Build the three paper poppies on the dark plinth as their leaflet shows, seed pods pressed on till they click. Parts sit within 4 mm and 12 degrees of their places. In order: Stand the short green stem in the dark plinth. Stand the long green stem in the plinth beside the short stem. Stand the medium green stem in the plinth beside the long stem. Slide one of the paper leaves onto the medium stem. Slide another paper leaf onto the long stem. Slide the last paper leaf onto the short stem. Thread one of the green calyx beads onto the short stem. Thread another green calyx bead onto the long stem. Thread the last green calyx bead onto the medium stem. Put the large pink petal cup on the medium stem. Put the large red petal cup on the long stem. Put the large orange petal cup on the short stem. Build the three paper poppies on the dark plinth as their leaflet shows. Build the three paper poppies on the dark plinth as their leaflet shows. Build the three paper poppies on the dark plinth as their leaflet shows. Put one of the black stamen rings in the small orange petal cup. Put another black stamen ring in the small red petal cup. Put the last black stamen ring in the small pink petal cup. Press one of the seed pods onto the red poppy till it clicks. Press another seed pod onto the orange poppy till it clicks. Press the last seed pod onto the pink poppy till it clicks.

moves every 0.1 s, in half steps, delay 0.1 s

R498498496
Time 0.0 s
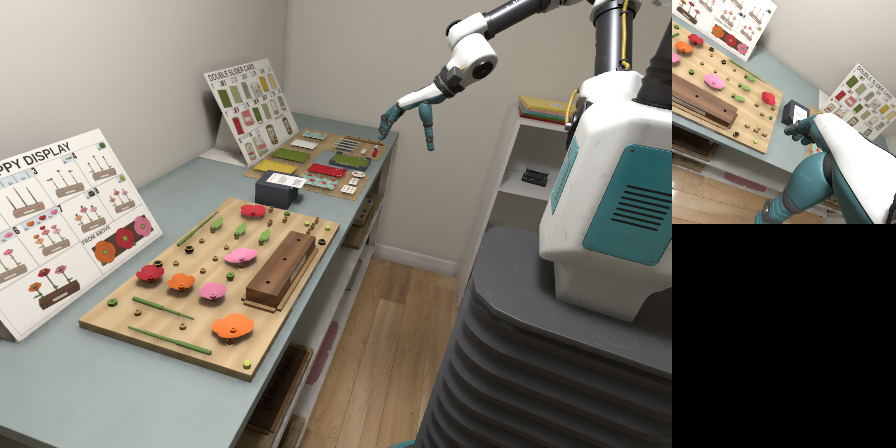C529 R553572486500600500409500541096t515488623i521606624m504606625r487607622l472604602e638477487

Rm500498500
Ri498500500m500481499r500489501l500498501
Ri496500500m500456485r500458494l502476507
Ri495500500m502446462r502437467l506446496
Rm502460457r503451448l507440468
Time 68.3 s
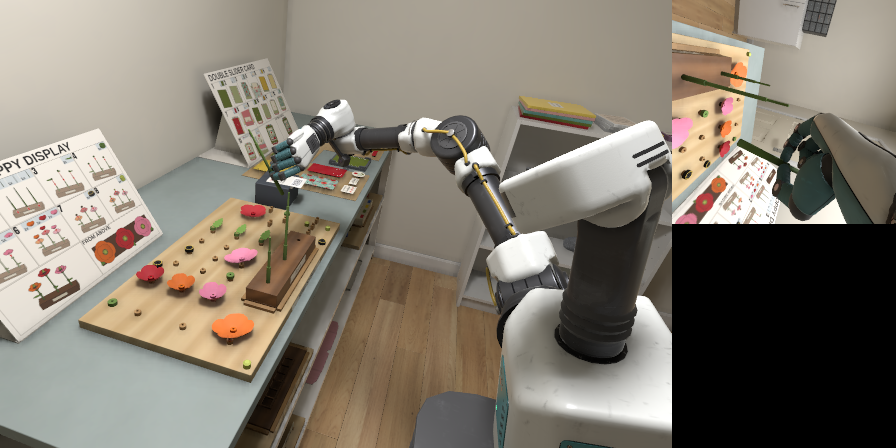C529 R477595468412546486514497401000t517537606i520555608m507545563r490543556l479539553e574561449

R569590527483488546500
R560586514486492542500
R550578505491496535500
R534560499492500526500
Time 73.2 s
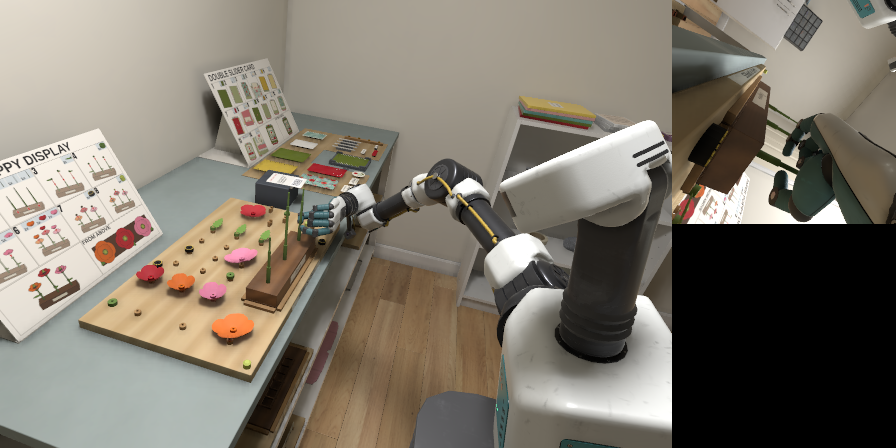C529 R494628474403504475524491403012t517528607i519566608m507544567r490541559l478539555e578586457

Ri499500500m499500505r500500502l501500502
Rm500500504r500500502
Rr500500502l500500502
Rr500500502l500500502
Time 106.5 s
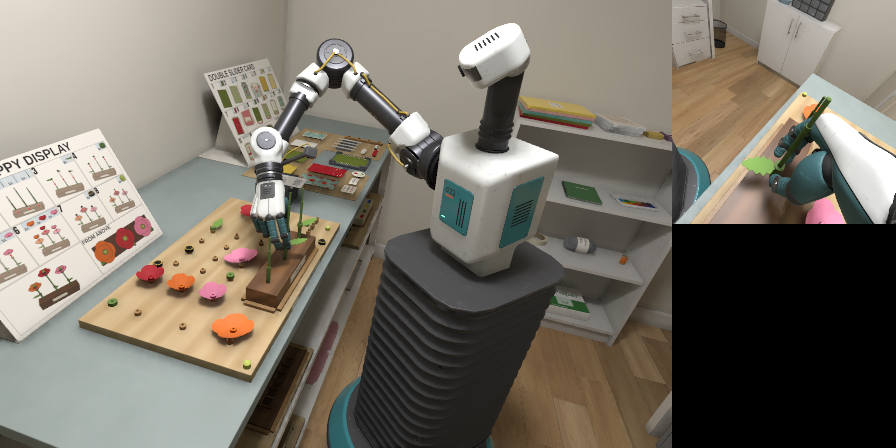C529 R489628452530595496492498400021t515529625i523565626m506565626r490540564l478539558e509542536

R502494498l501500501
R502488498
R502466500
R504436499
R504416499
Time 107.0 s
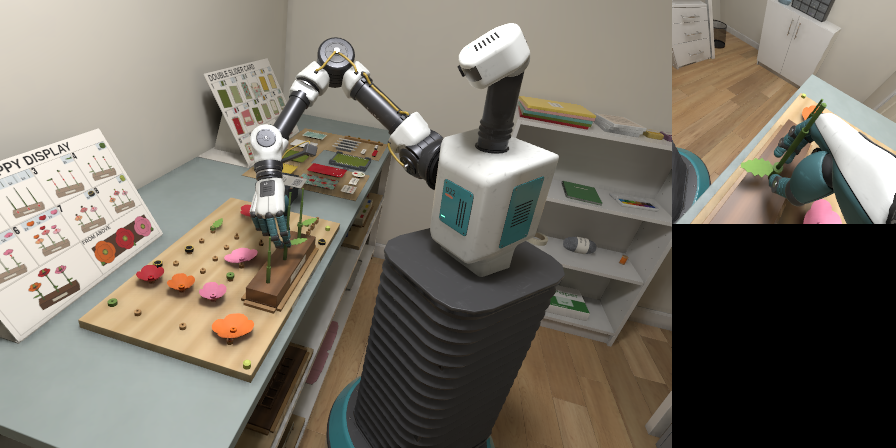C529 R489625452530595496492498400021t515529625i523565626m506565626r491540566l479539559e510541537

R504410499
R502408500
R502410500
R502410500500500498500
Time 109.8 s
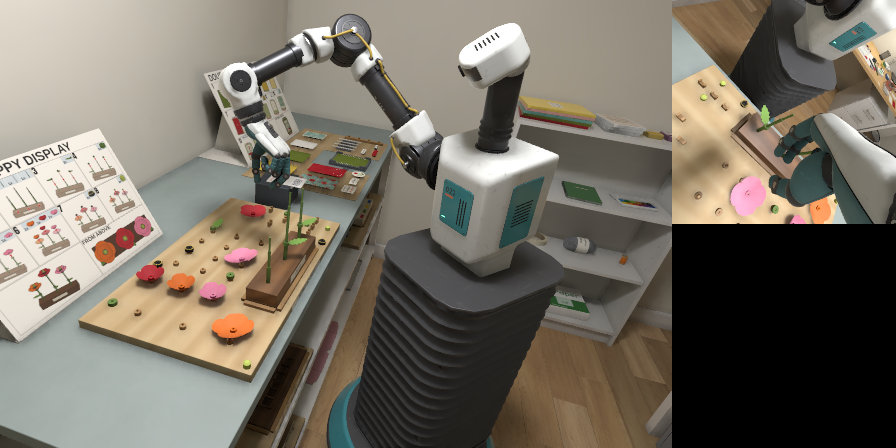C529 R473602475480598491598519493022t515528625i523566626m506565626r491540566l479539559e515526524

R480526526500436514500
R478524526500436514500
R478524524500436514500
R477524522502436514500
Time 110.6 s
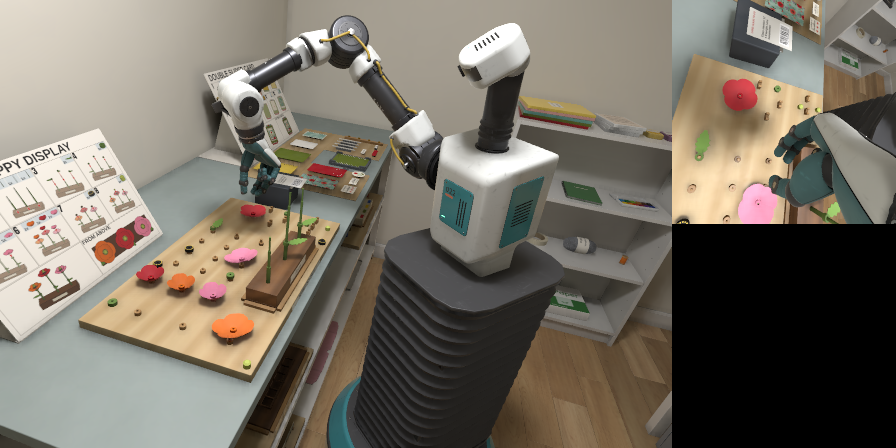C529 R462614485480594471558535573022t515528625i523566626m506565626r491540566l479539559e514527523

R473520511506436511500
R473520509508436511500
R471520509508436511500
R471520507510436510500
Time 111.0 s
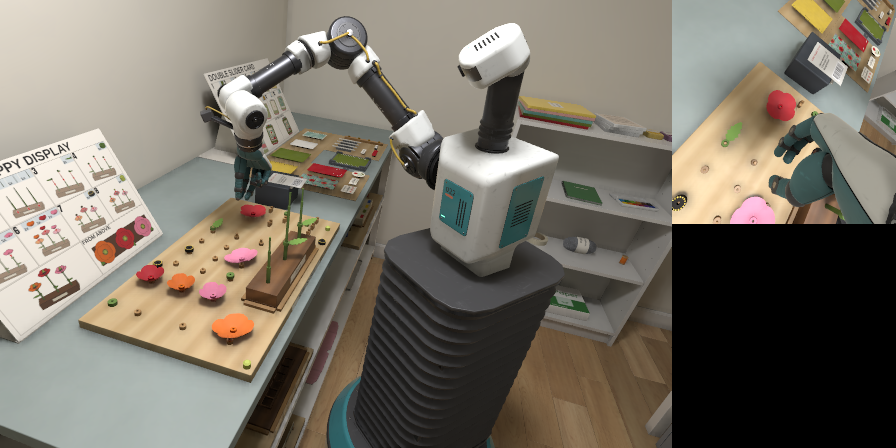C529 R456619487487594468516534593022t515528625i523566626m506565626r491540566l479539559e513528523

R471518507510436510500
R472518505510436510500
R474520504510436510500
R474520502510436510500
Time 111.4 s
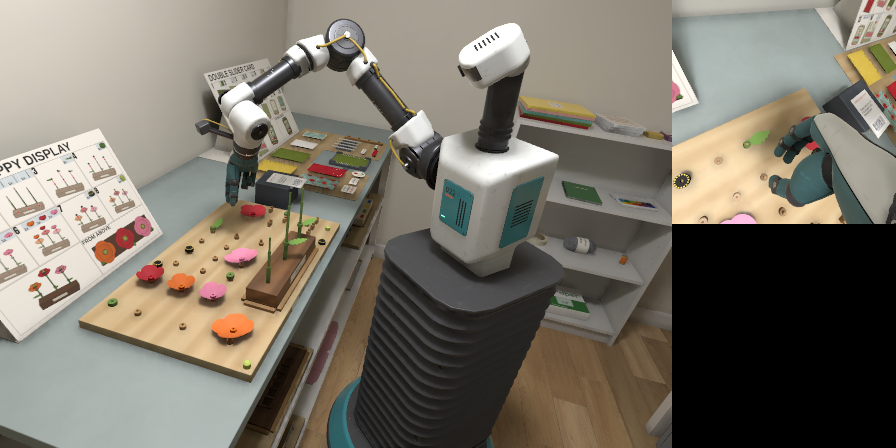C529 R450624489496595470469527591022t515528625i523566626m506565626r491540566l479539559e512530524

R474518502510436510500
R476518502512436510500
R478520502512436510500
R480520499512436512500
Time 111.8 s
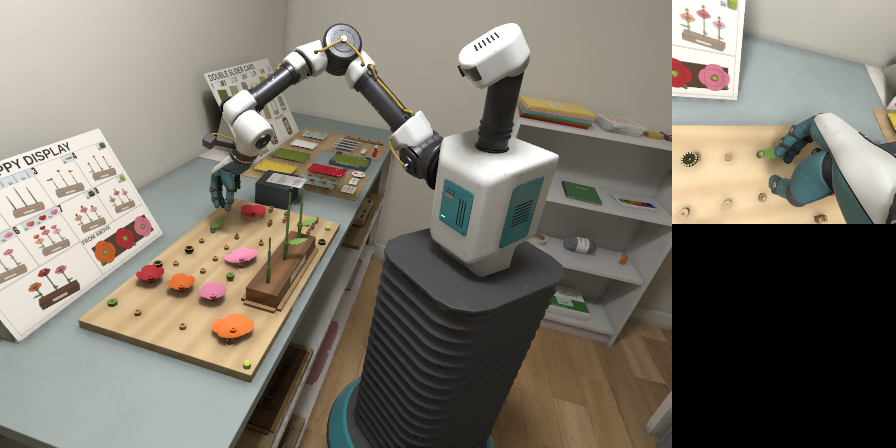C529 R444629490502597477430518569022t515528625i523566626m506565626r491540566l479539559e511533528

R482518499512438512500
R486520498512438512500
R488520500512438512500
R492518499510444512500
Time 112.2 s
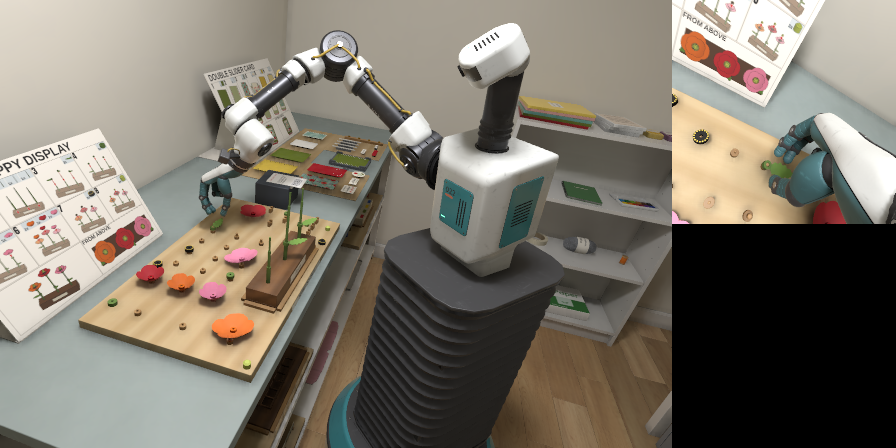C529 R440634491503599487405507531022t515528625i523566626m506565626r491540566l479539559e510537533

R496514499508456511500
R500514498506470509500
R502516498505482505500
R504510497
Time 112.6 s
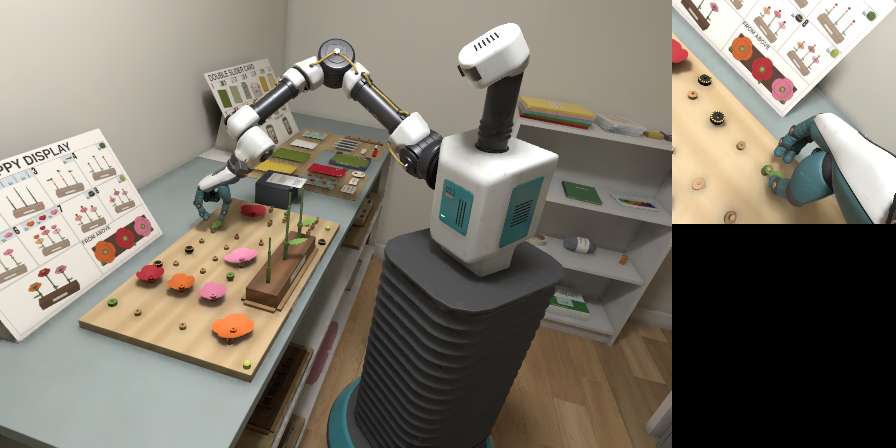C529 R438638491499600494400499498022t515528625i523566626m506565626r491540566l479539559e509542538

hold
hold
hold
R502512502489498504500
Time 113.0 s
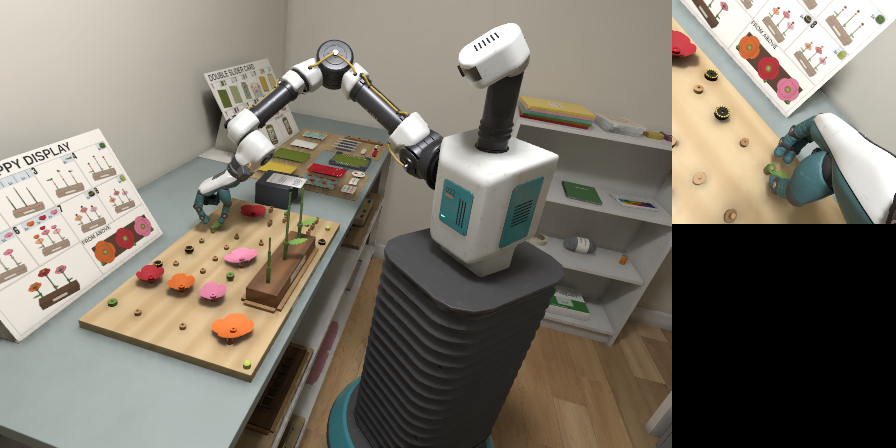C529 R438640491498600495400498495022t515528625i523566626m506565626r491540566l479539559e509543537

R502526500481498507500
R504526501485498505500
R504514499
R504506497
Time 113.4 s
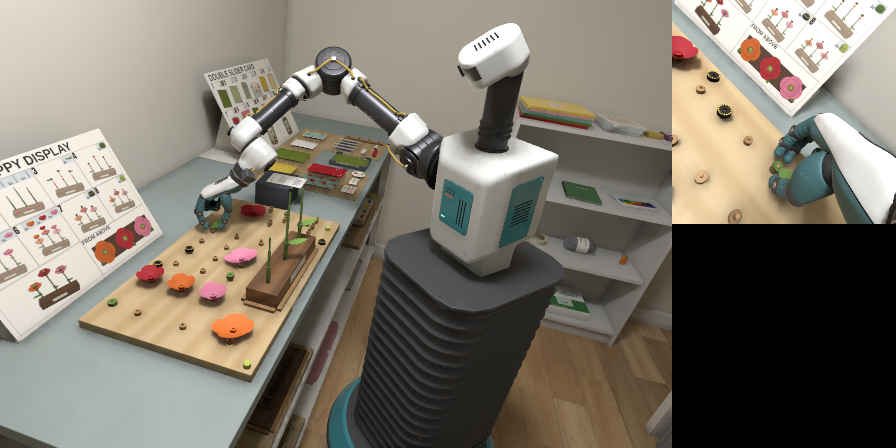C529 R438645491495599485400494494022t515528625i523566626m506565626r491540566l479539559e509547541

hold
hold
hold
Rt500506500i500494500m500495500
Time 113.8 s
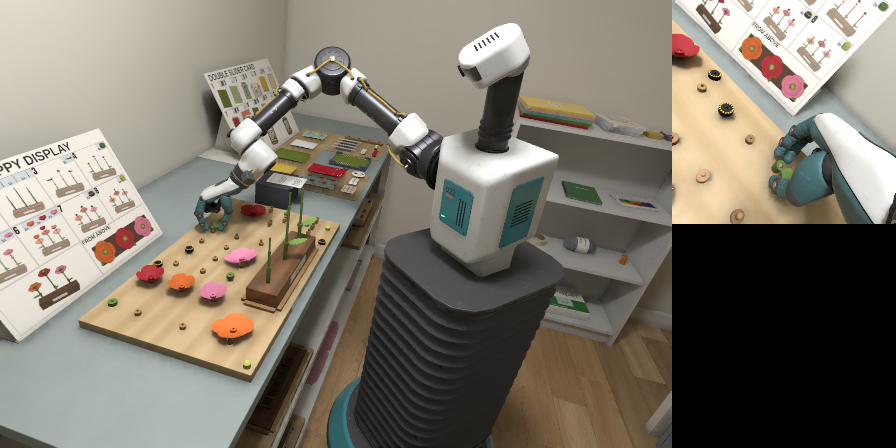C529 R438646490495599486400494494022t515528625i523566626m506565626r491540566l479539559e508547541

hold
Rt500506500i500493500m500494500
Rt501502499i500498499m500499499
Rt501507498i500496499m500497499r499500498l500501499
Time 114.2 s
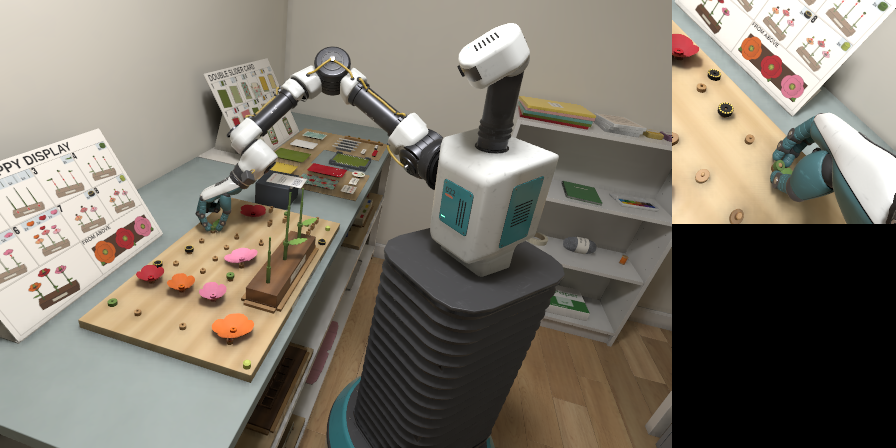C529 R438645490495599485400494494010t515534625i523559626m506559626r491540566l479539559e508547541

Rm500497499r500500497l500500498
Rt500504499r500500497l500500497
Rr500500497l500500498
Rr500501498l500501498
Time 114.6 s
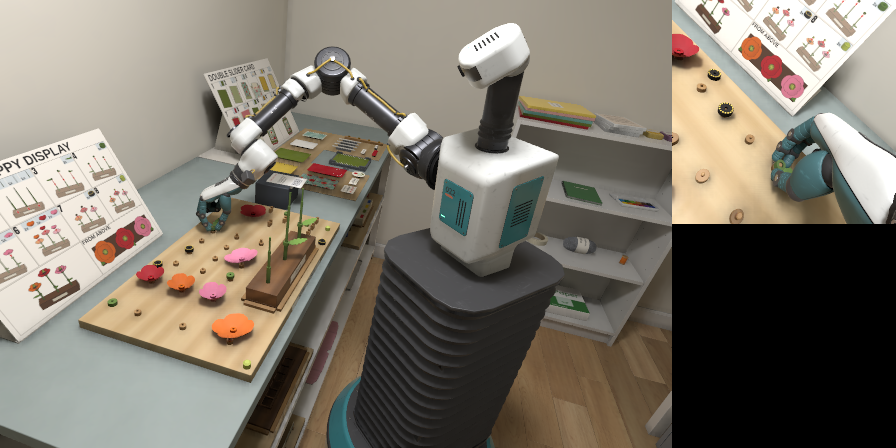C529 R438645490495599486400494494007t515536624i524558626m506558625r490540563l479539557e508547541

hold
Rr500501499
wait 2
R502474500
R502452500500504500500
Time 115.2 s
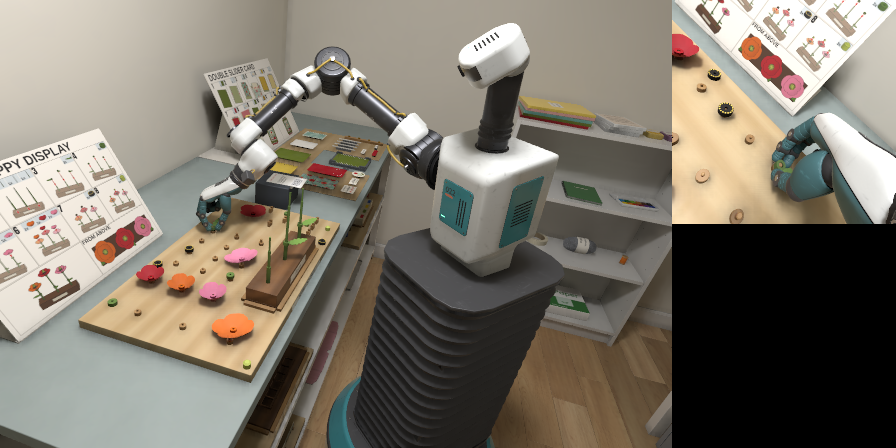C529 R438645490495599486400495494007t515536624i524558625m506558625r490541561l479540555e508547541

R505442503498514498500
R506444509497526496500
R507444517495540495500
R508444523494548491500
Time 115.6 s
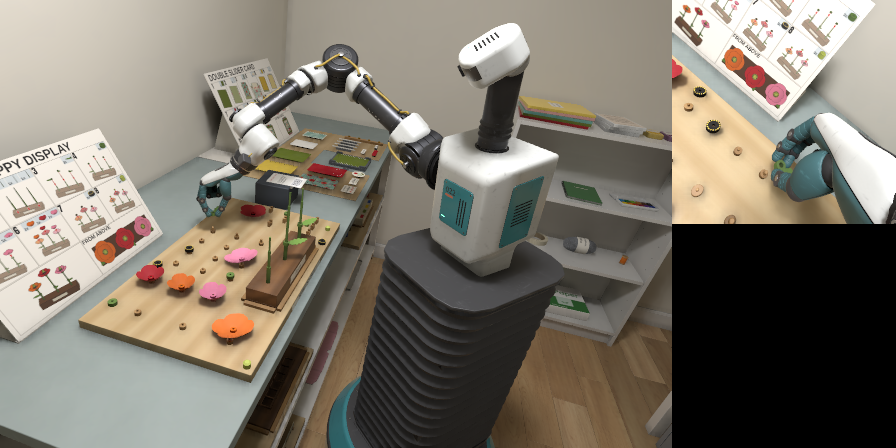C529 R438634492495599485400496507007t515536624i524558625m506558625r490541561l479540555e512546545

R508454521496544490500i499497499
R507466515497534494500t501505499r500500499l500500499
R503480508500520498500t501504499
Ri500498499
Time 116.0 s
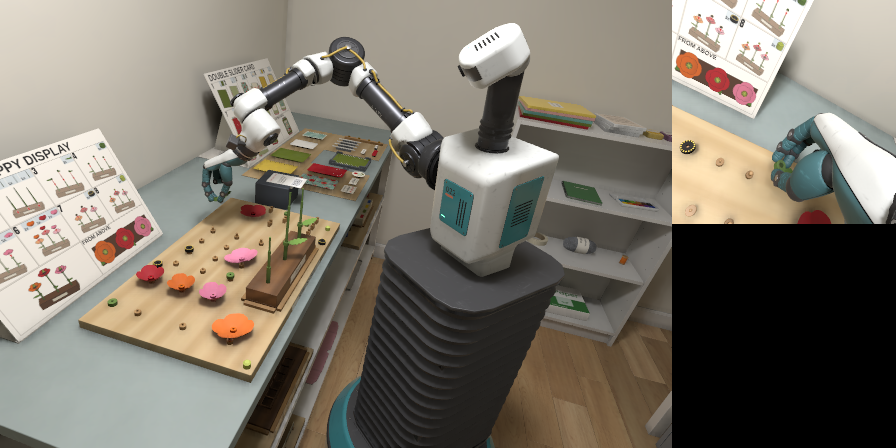C529 R439626496495598483406502535006t515536624i523557625m506558625r490541560l478540555e515541545

Rt500503499
R504496499
hold
hold
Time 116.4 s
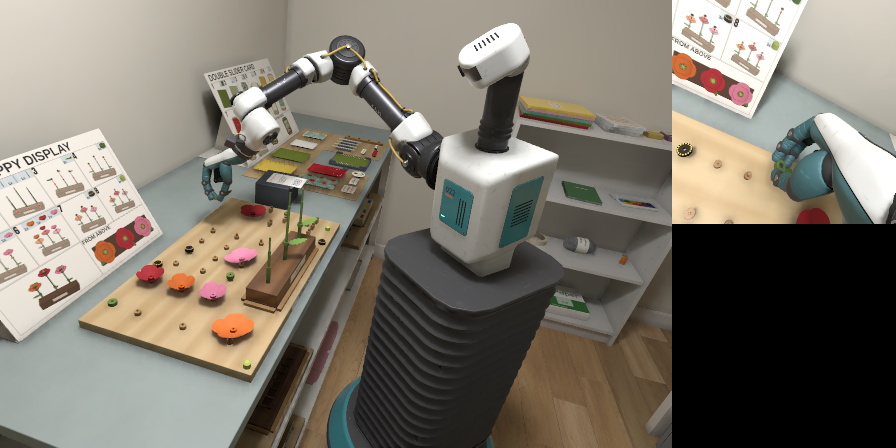C529 R439626496495598483407502537007t515536624i524557625m506558625r490541560l478540554e516540544

B502505500
B507514501
B512525501
B516535502
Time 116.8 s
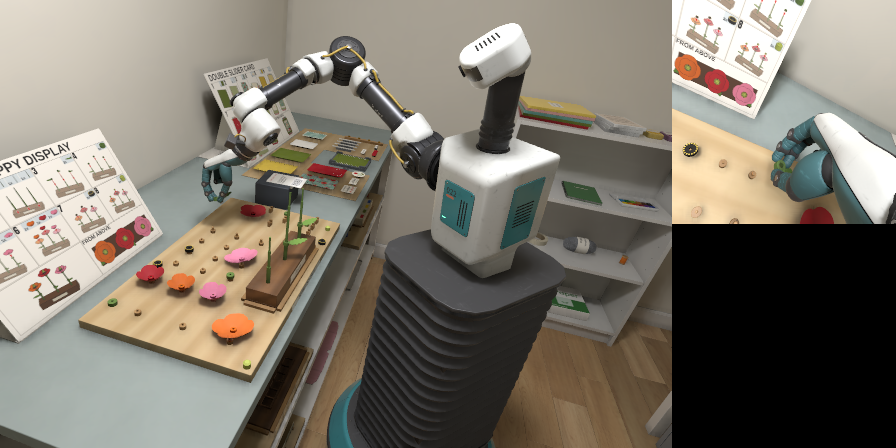C529 R440626493495598483407502536007t515536624i524557625m506558625r490541560l478540554e516540541

B520543502
B523550503
B525556503
R500498500 B527559503
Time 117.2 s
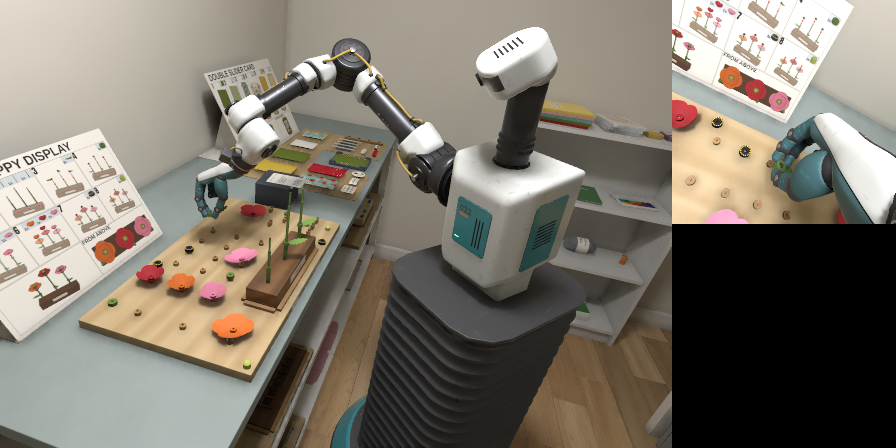C529 R442626469495598483407502536007t515536624i524557625m506558625r490541560l478540554e517539521

B528561503
B528562503
B528560503
B526555503
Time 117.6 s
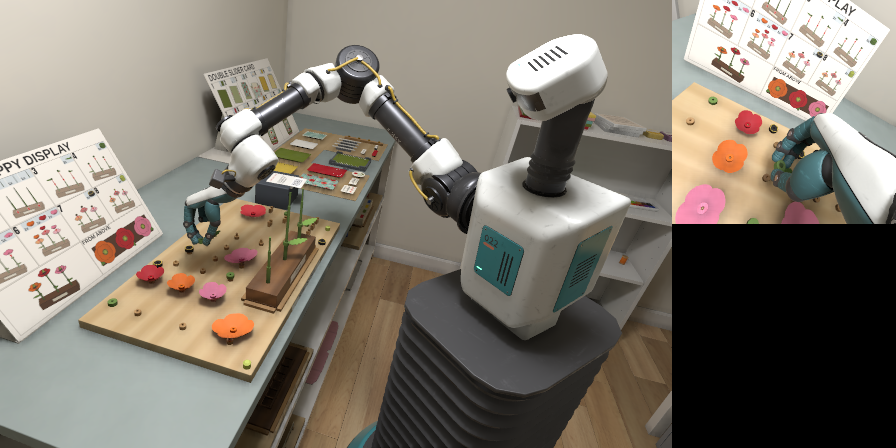C529 R445626439496598483406502535007t515536624i524557625m506558625r490541560l478540554e520540492

B523550502
B519543502
B516534502
B511524501
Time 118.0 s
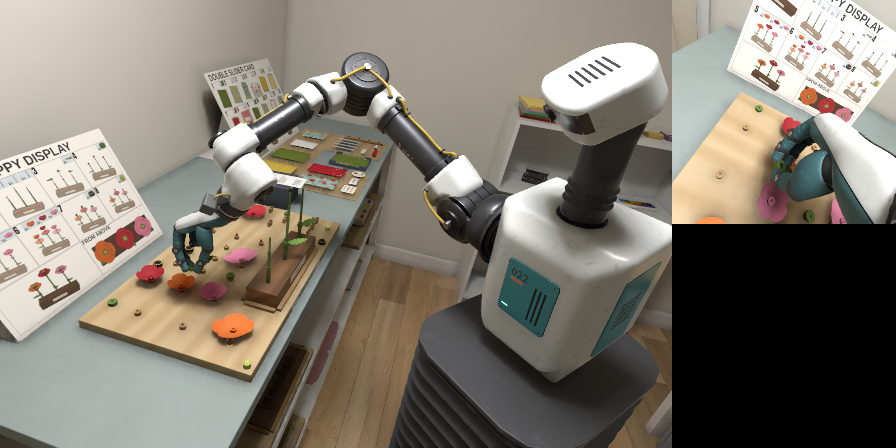C529 R447626416496598483406502534007t515536624i524557625m506558625r490541560l478540554e522541469

B507514500
hold
hold
hold
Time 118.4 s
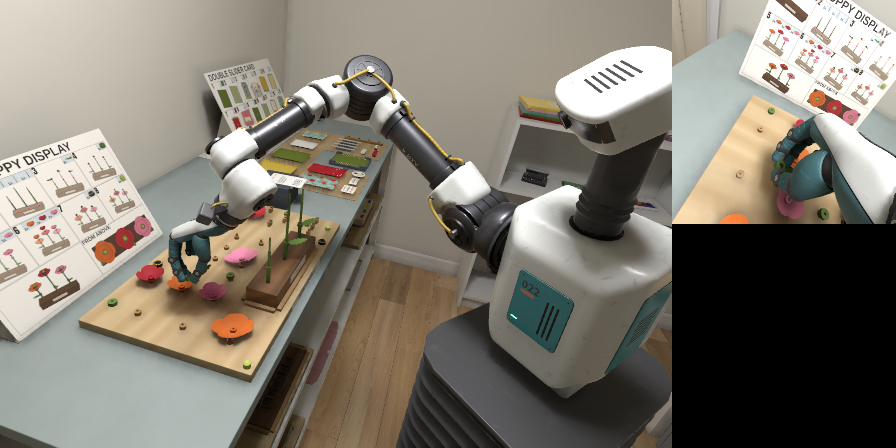C529 R447626410496598483406502534007t515536624i524557625m506558625r490541560l478540554e523541461

hold
R505494493500500500500
hold
hold
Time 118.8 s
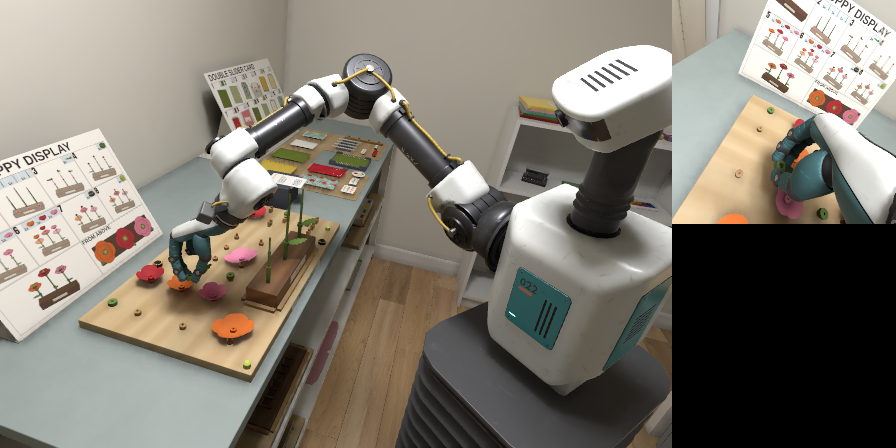C529 R448626410496598483406502534007t515536624i524557625m506558625r490541560l478540554e523540460

hold
R513486504502516498500
R525476506501532496500
R538464511503548493500
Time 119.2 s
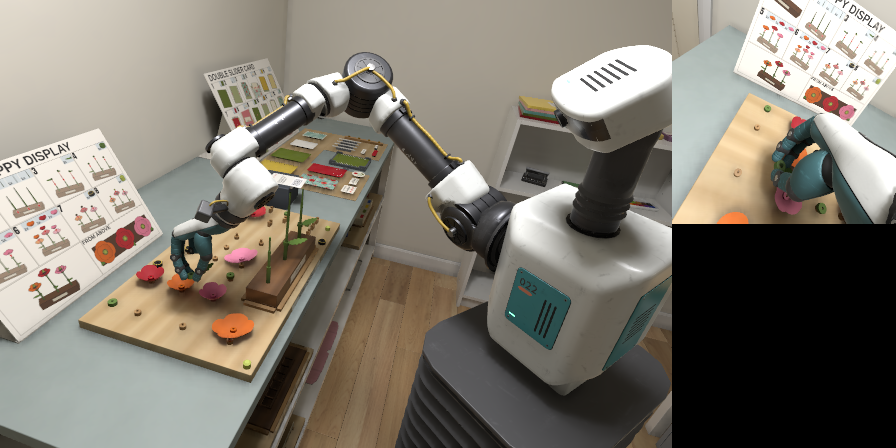C529 R449624411496599483409503541007t515536624i524557625m506558625r490541560l478540554e523539460

R546460513503558493500
R549458515505562493500
R549460517505564495500t501505499m500498499
R549460517505566495500
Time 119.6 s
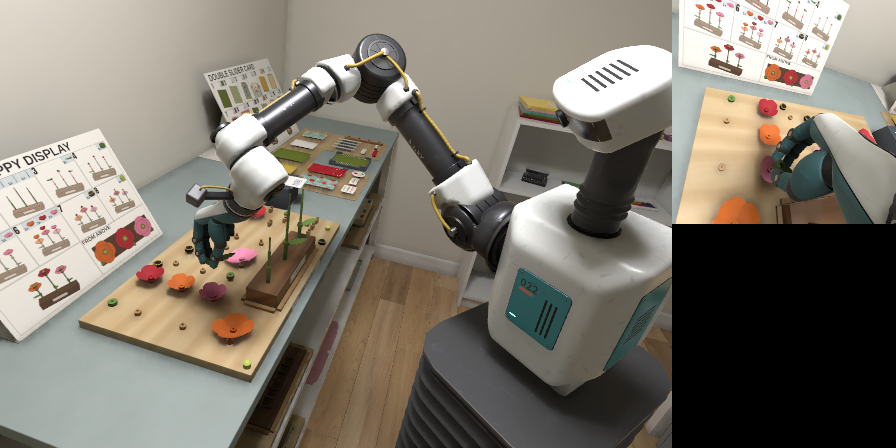C529 R458617414494599488433505574007t515536624i524557625m506558625r490541560l478540554e526530453

R547462515503564495500
R547464515503566495500r499501499
R547466515505566495500l500501499
R545468516505566495500
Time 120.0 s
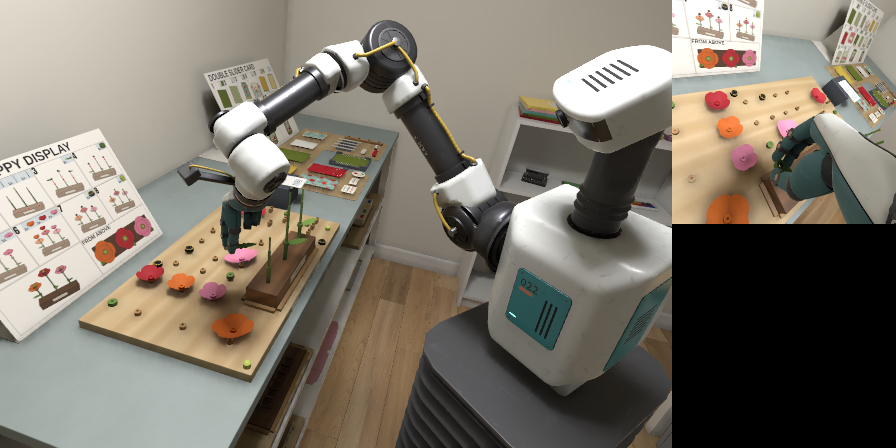C529 R467610418492599494474504597006t516536624i524557625m506557625r490542559l478540554e528524446

R543470518503564495500
R541472520501564494500
R538476523499566494500
R536480523499566494500
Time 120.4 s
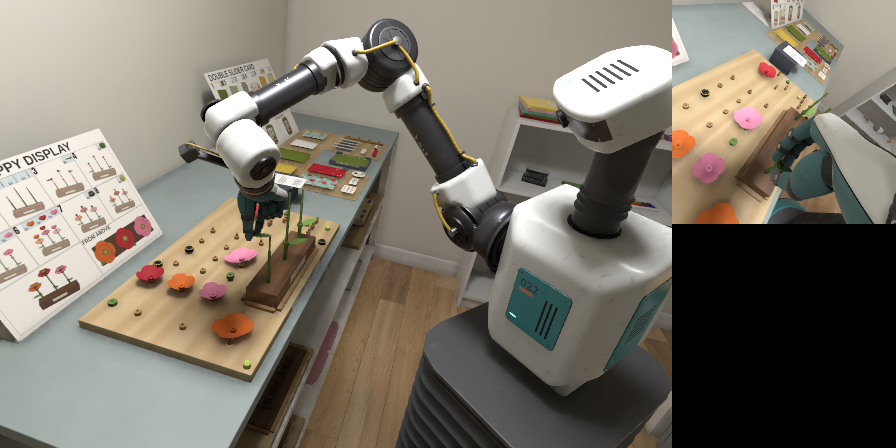C529 R475604422494600499520502598006t516536624i524557625m506557625r490542559l478541553e528524444

R532484522499564492500
R527486518499560492500
R520492515499552494500
R514500510499538496500t499504499l501500500
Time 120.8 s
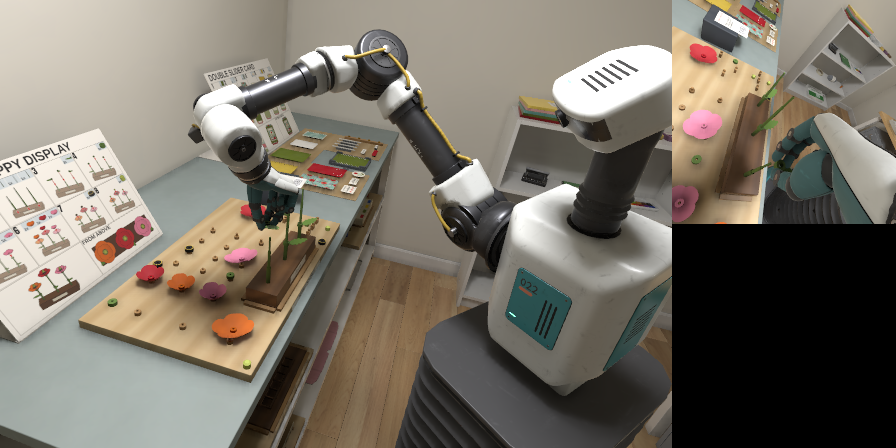C529 R481602427498600500561501579006t516536624i524557625m506557625r490542559l478541553e526528450

R509504505499522496500t499503499
R504504501500510498500r500500501l501499501
Rt500504499
Ri499499500
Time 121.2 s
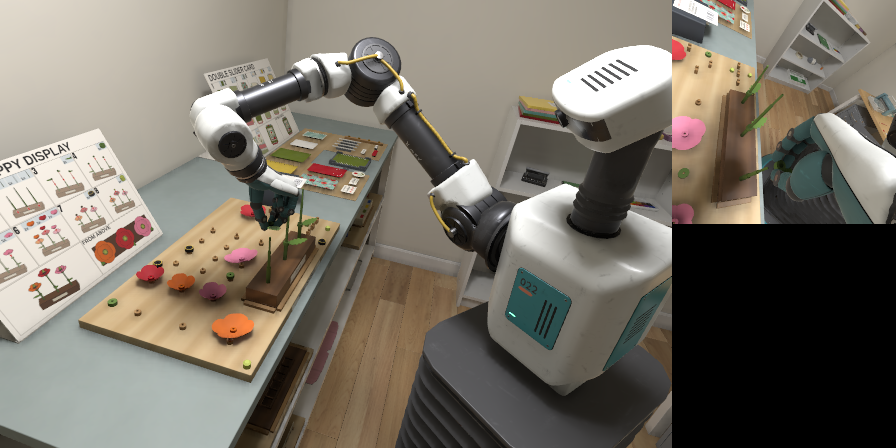C529 R482603428500600500572500569007t515536624i524557625m506557625r490542560l479540554e524532453

hold
R504498499502500500500
R502514502506500497500
R503530504507502495500
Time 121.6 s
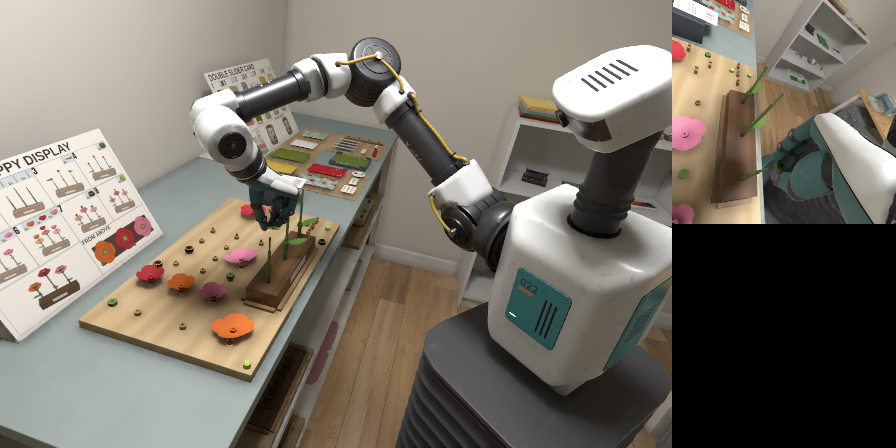C529 R482603428500600501572499569007t515536624i523558625m506557625r490542560l479540554e524532453

R501534504
R502526502502500500500
R504526499
R504530499
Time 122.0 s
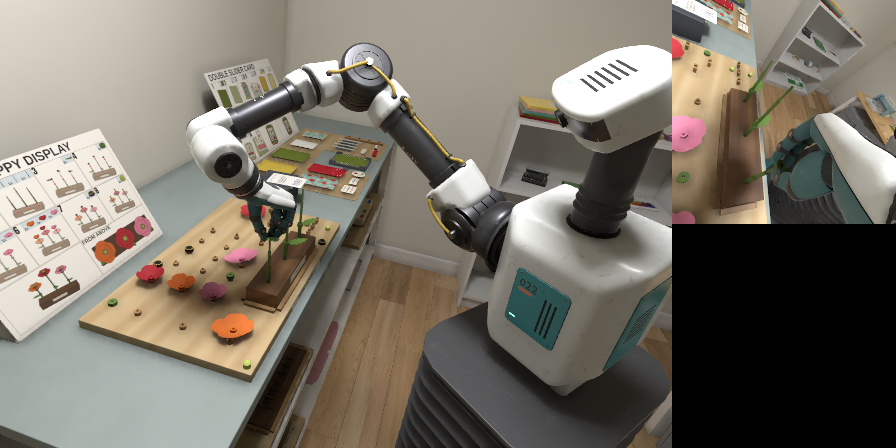C529 R482610429503600504573495569007t515536624i523558625m506557625r490542560l479540554e521534451

R504532499
R504528499
R504518499
R504506499
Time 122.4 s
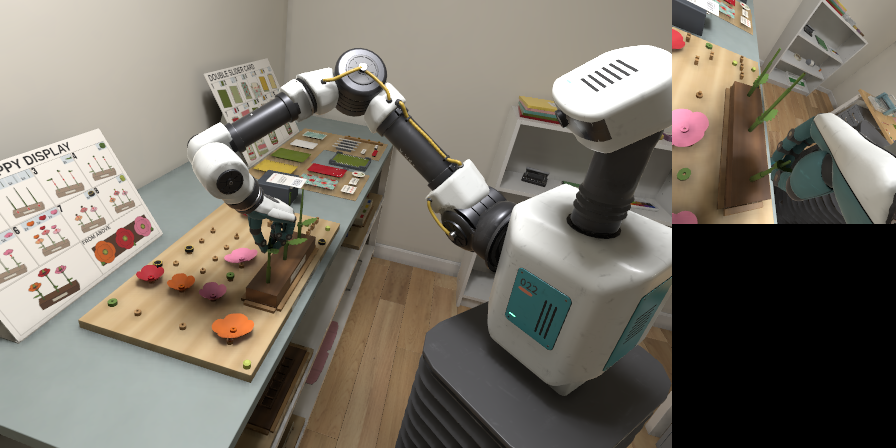C529 R482617429503600504572495569007t515536624i523558625m506557625r490542560l479540554e519537451

R504502497
R502502498
R502502500
R502502500
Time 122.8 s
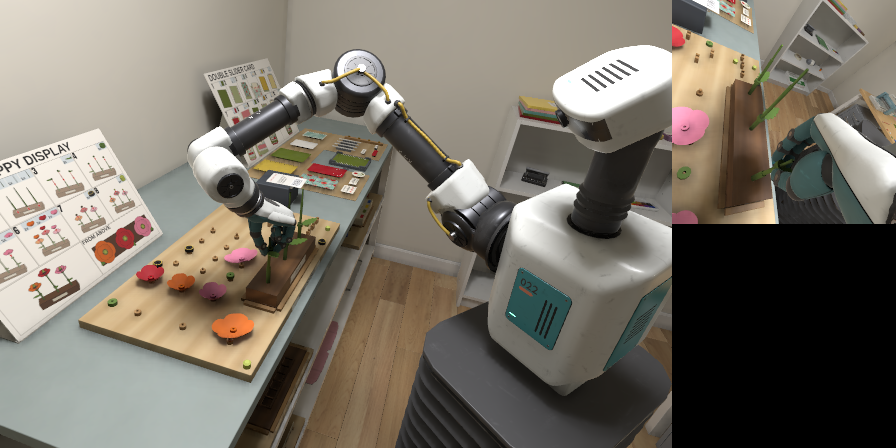C529 R482618429502600504573496569006t515536624i523558625m506557625r490542560l479540554e518537451

Ri500497499
Rt500505498
Rt500504499
Ri500498500
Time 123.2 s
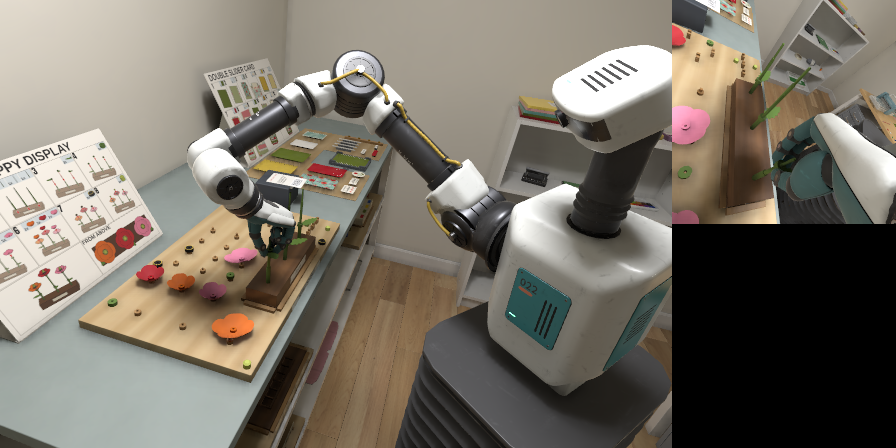C529 R482619429503600504572496569006t515536624i524558625m506557625r490542560l479540554e518538451

hold
hold
R504514499
R504528499
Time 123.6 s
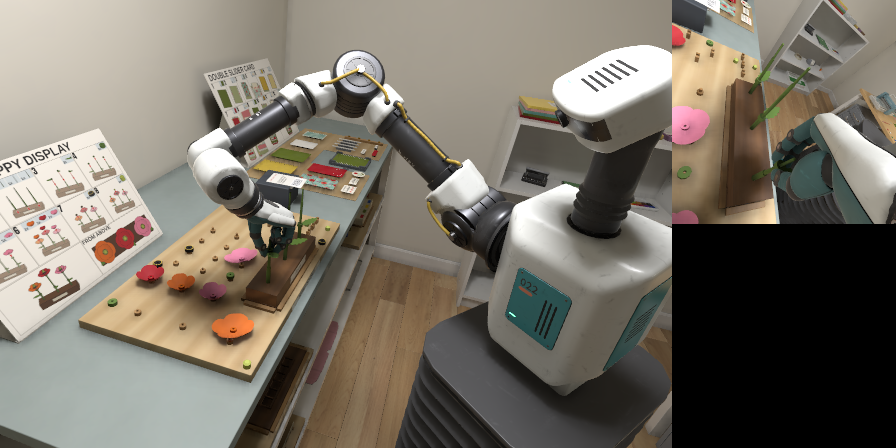C529 R482619429502600504573496569006t515536624i524557626m506557625r490542560l479540554e518538451

R504530499
R502524500
R502518500
R504514499
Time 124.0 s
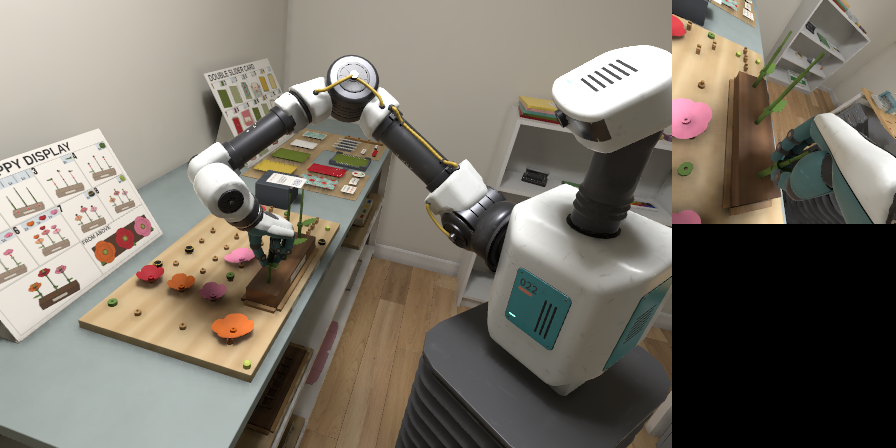C529 R482626429503600504573495569006t515536624i524557626m506557625r490542560l479540554e516540450

R504508499
hold
hold
hold
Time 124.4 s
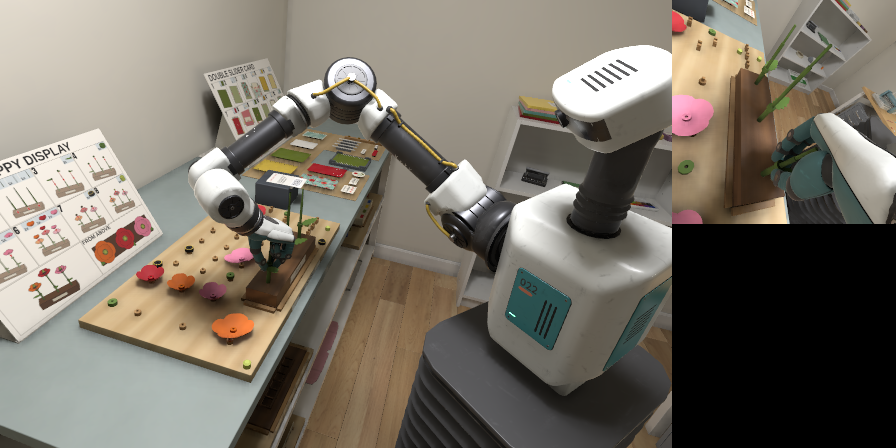C529 R483628429503600504573495569006t515536624i524557626m506557625r490542560l479540554e515541450

Rt500502500i500499500m500499500
Rt500499500i500499500m500499500
Rt500498500i500502500m500502500
Rt500496500i500505500m500504500
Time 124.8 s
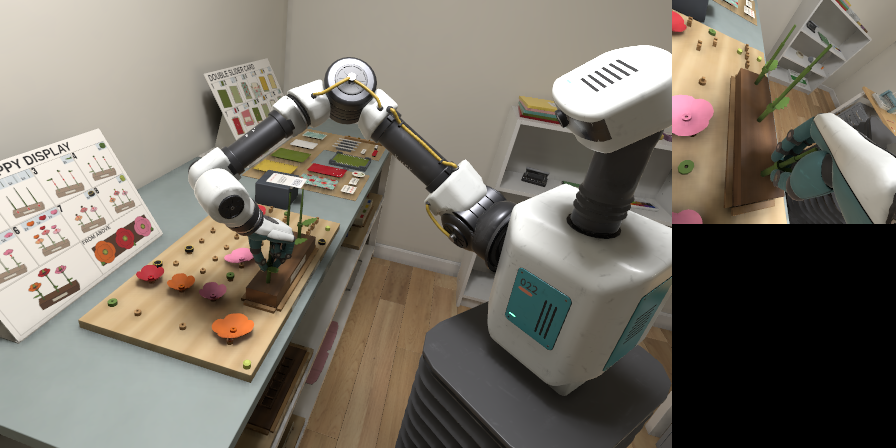C529 R483628429503600504573496569008t515535625i524557626m506558625r490542560l479540554e515541450

Rt500494500i500508500m500507500r500499502l500500501
Rt500496500i500506500m500505500r500500502l500500502
Ri500503499r500500502l500500503
Rr500500502l500500502
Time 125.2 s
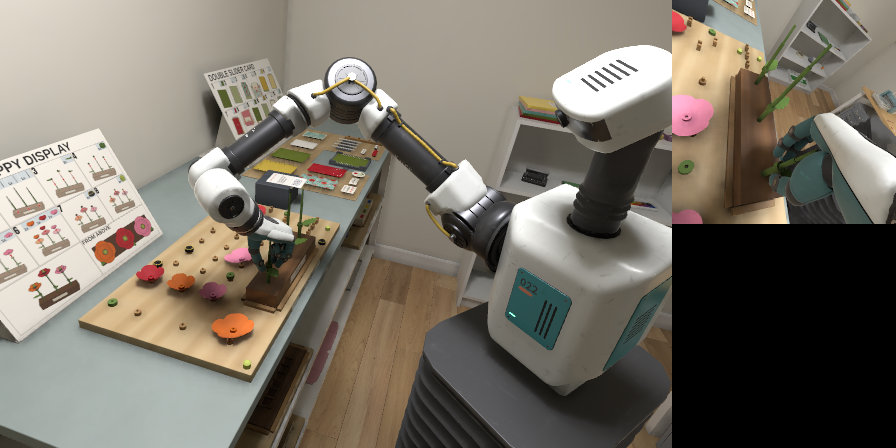C529 R483628429503600504573496569020t515530625i524565626m506564625r490541562l478540556e515541450

Rr500500502l500500502
Ri500499500r500500502
R502494500r500500502
R502488500l501500501
R502470500r500499501
R502446498r500499501l501499501
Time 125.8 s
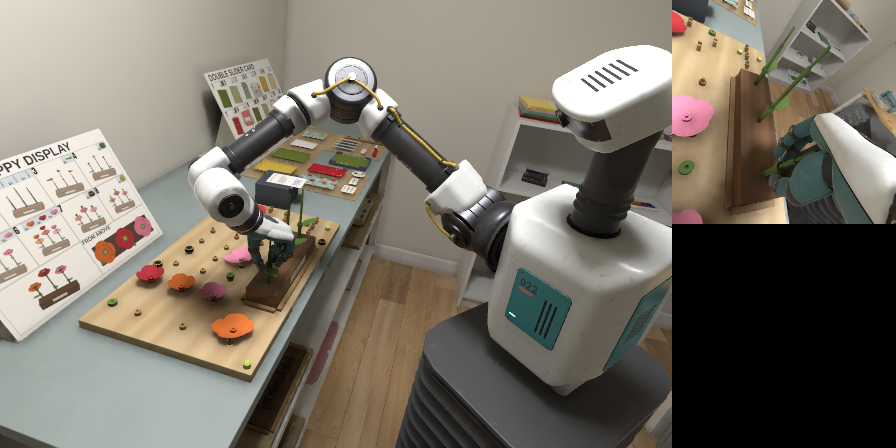C529 R482627429503600504573496569020t515530625i524564625m506564625r490541565l478540559e515541450

R502430498
R504426499
R504426499
R502428500
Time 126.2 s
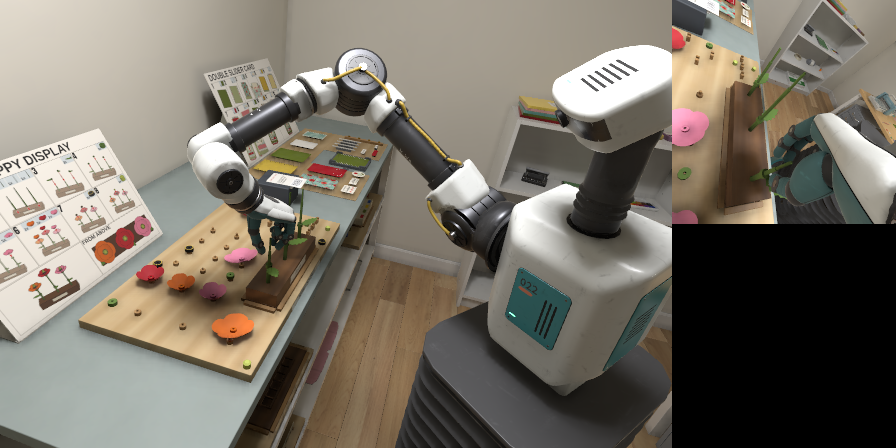C529 R482615429502600504573496569020t515530625i524564625m506564625r490540566l479539560e519536451

R502442500
R502470500
hold
hold
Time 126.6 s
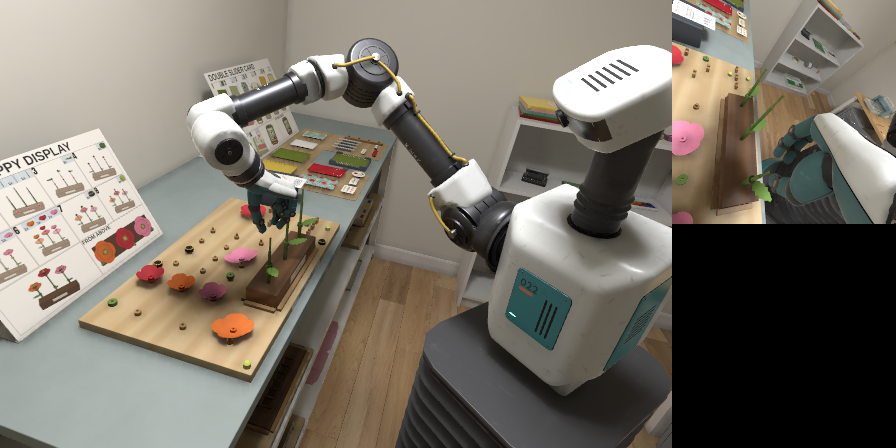C529 R482604429502600504572496569020t515530625i524564625m506564625r490540566l479539560e523532451

hold
R489500518498498502500t500497500i500503500m500503500
R473510538497496507500
R455536551495496507500
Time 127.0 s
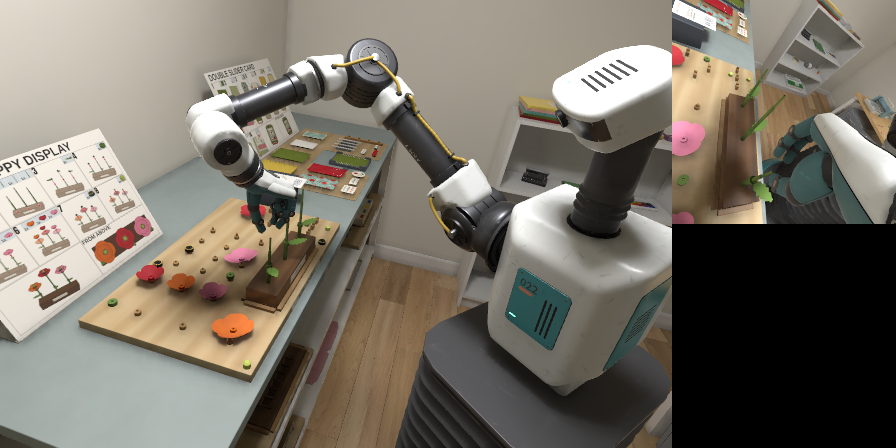C529 R481604430502600503572496569021t515529625i524564625m506565625r490540566l479539560e522533452

R443564551495496507500
R437586538497498505500
R439598523498500502500
R449596508500502500500
